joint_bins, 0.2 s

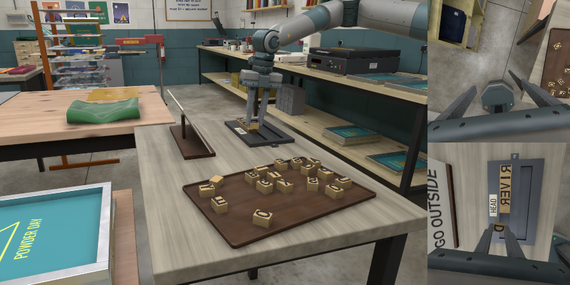R joints 54 111 -72 99 -82 66 -70, 316 -760 63, 11 -4 -99, -85 51 -11, 31. L joints 101 3 -82 85 -80 99 -97, 564 -98 219, 0 0 -100, 0 -100 0, 128. Torso joints 682. Base. Camera 1047 -86 361, -59 -72 -35, -77 64 -1

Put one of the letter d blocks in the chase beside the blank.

129 132 121 127 130 120 109 1 128 128 128 128 128 128 128 255 128 128 128 128
